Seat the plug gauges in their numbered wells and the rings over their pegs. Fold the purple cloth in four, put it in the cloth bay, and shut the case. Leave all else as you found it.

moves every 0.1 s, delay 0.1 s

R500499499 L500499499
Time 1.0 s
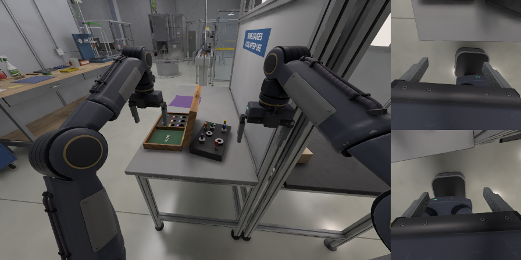C535 R553568332500600500598500483110e566534258 L458570366500600500599500483110e443542294 E510535

R500498499 L500498499
R500494499e500495500 L500494499e500495501
R500489499e500488500 L500489499e500488500
R500484498e500483500 L500484498e500483500
R500479498e500481501 L500479498e501481501
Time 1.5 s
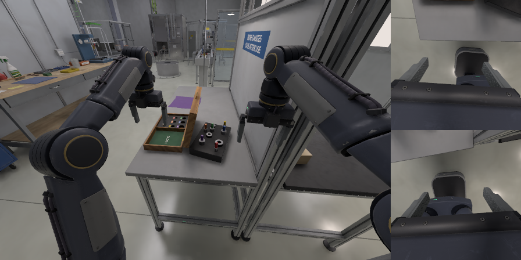C535 R553568332500600500599500483110e566534259 L458570365500600500599500483110e443542294 E510535

R500475499e499480502 L500474499e502481503
R500475499e498480503 L501474499e502481504
R500478499e499480501 L501478499e501481502
R500477499e499480501 L500478499e501480501
R500480499e500480501 L500480499e500480500
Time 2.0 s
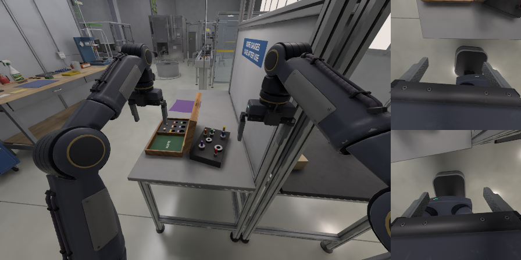C535 R553566332500600500599500483110e565534259 L458569365500600500599500483110e444542295 E510535

R500480499e500479500 L500479499e500480501
R501479499e500480500 L500479499e500480501
R500477498e500480501 L500478499e501480501
R500479498e500480501 L500479499e500480500
R501480499e500480500 L500480498e500480500
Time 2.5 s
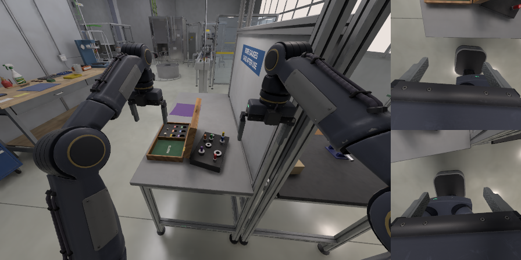C535 R553566332500600500599500483110e565534259 L458569366500600500599500483110e444542295 E510535

R501479499e499480501 L500478498e500480501
R500479499e499480501 L500478499e501481501
R500479499e500480501 L500479499e501480501
R500481499e500480500 L501481499e500480500
R500481498e500480500 L501481498e500480500
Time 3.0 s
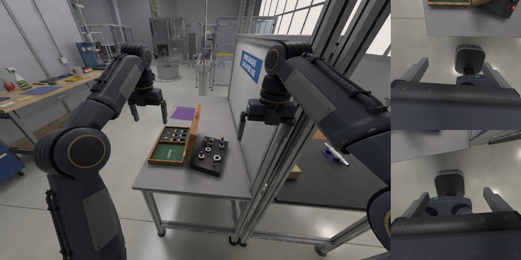C535 R553567332500600500599500483110e565534259 L458569366500600500599500483110e444542295 E510535

R500479498e500480501 L500479498e500481501
R500479499e500480501 L500478499e500481501
R500480499e500479501 L500480499e500480501
R500483499e500479499 L500483499e499479499
R500488498e501482498 L500488499e499482498
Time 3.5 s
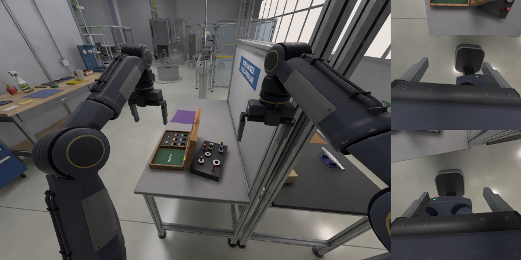C535 R553567332500600500598500483110e565534259 L458570366500600500599500483110e444542295 E510535

R500493498e501490499 L500493498e499490499
hold
hold
hold
hold
hold
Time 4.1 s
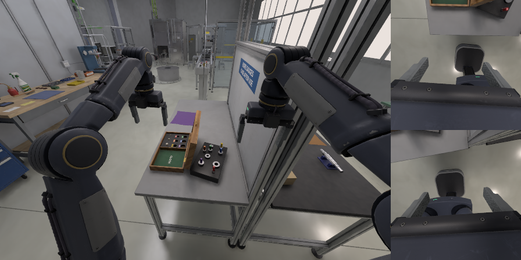C535 R553568332500600500599500483110e566534258 L458571365500600500599500483110e443542294 E510535

B501503500
B502508500
B503513500
B504518500
B505524499
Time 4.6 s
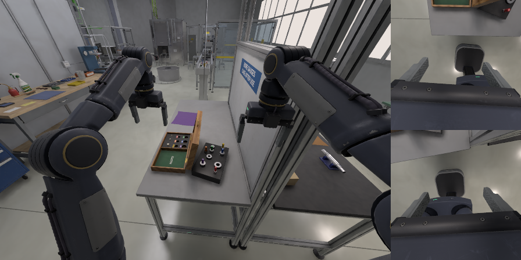C535 R553568332500600500599500483110e565534259 L458570366500600500599500483110e443542295 E510535

B507529499
B508534499
B509538500
B510543500
B511547499
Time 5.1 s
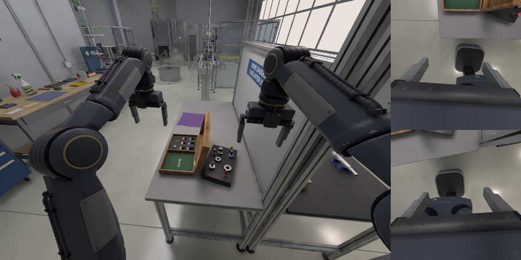C535 R553568332500600500599500483110e565534259 L458570366500600500599500483110e443542295 E510535

B512551499
B513554499
B513557499
B514561499
B515563499
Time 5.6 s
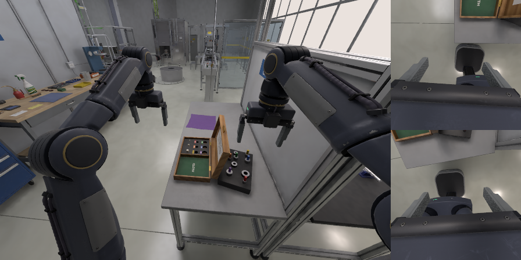C535 R553568332500600500599500483110e566534258 L458570365500600500599500483110e443542294 E510535

B516567499
B515567499
B516571499
B517571499
B517571499
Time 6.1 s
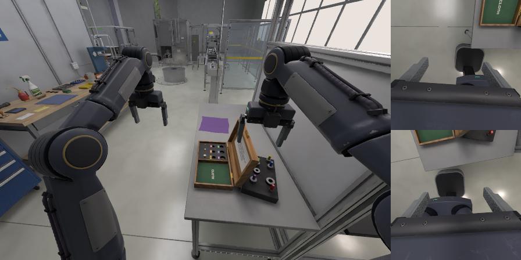C535 R553568332500600500599500483110e566534258 L458570365500600500599500483110e444542294 E510535

B517571498
B516570498
B516569499
B516570499
B516567499
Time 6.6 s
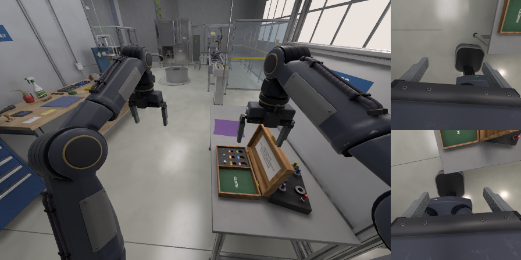C535 R553568332500600500599500483110e566534258 L458571365500600500599500483110e444542294 E510535

B516567499
B515563499
B513559499
B513558499
B513555499
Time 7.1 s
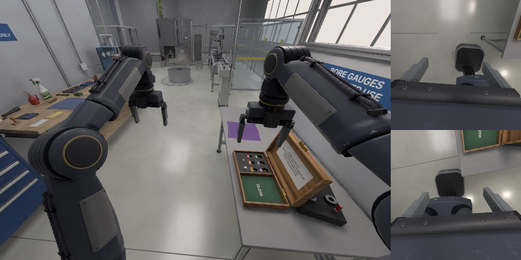C535 R553568332500600500599500483110e566534258 L458570365500600500599500483110e443542294 E510535

B512552499
B511546500
B510542500
B509537499
B507533499
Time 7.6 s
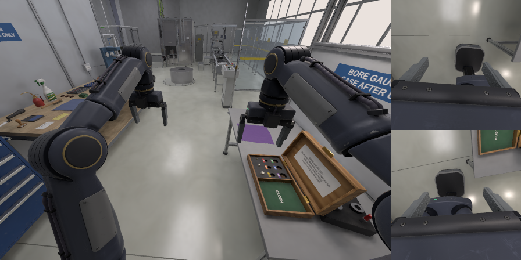C535 R553568332500600500599500483110e566534258 L458570365500600500599500483110e444542294 E510535

B506528499
B506523500
B505517500
B503512500
B501507500
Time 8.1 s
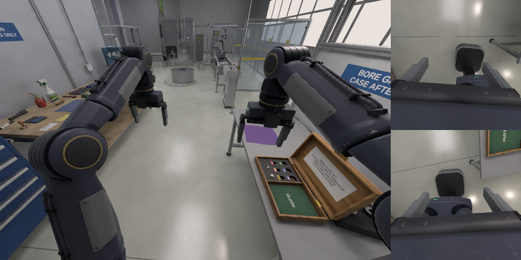C535 R553568332500600500599500483110e566534258 L458571365500600500599500483110e444542294 E510535

B501503499
B505501497
B513502494
B521503490
B529504486
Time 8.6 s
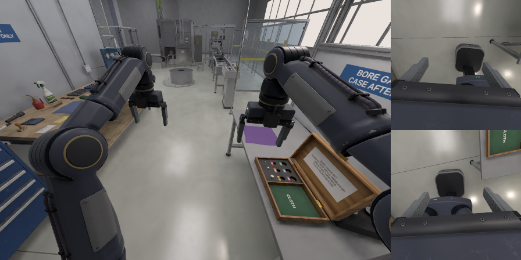C535 R553568332500600500599500483110e566534260 L458570366500600500599500483110e443542295 E510535

B535505483
B541507480
B546507477
B553508473
B557508471
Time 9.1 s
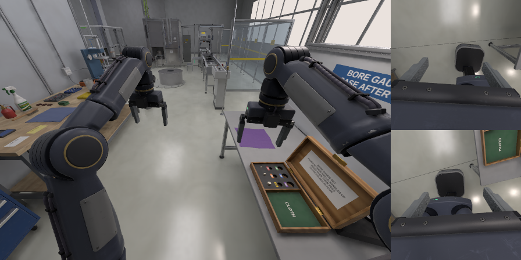C535 R553568332500600500599500483110e566534259 L458570366500600500599500483110e444542295 E510535

B561509470
B565509468
B568509467
B568509466
B568510466
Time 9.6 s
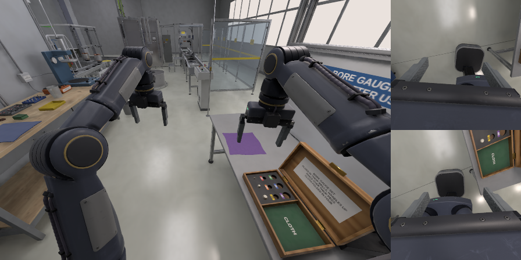C535 R553568332500600500599500483110e566534258 L458571366500600500599500483110e444542294 E510535

B569510466
B566509468
B566509468
B561509470
B558509471
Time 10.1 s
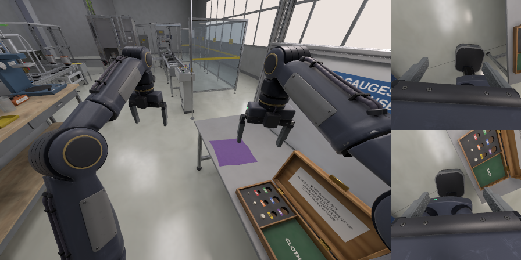C535 R553568332500600500599500483110e566534258 L458570365500600500599500483110e443542294 E510535

B551507474
B548507476
B542506479
B535505483
B528505486
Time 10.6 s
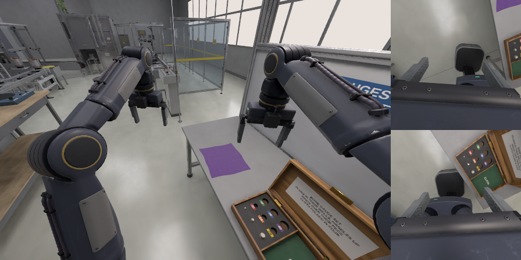C535 R553568331500600500599500483110e566534257 L458571365500600500599500483110e443541293 E510535

B521504489
B514502493
B506501497
hold
L500499498
